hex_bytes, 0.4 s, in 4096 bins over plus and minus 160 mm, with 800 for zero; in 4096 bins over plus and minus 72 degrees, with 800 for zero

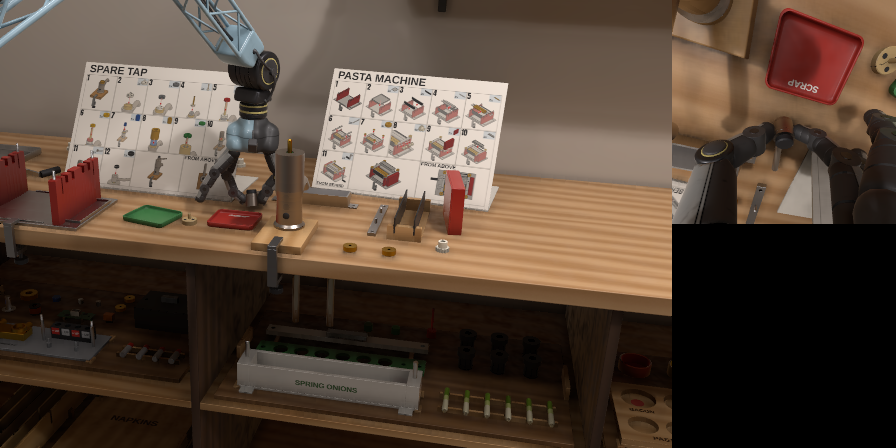R -169 567 1666, -3 100 0, -100 -3 -4, 20, tips 0 -23 175, 30 108 169, 0 20 177, -30 107 170. Camera 600, 1 35 94, 100 -3 0

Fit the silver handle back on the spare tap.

8787D15067FD79D9F6F778008008008007788428008008008007B482E
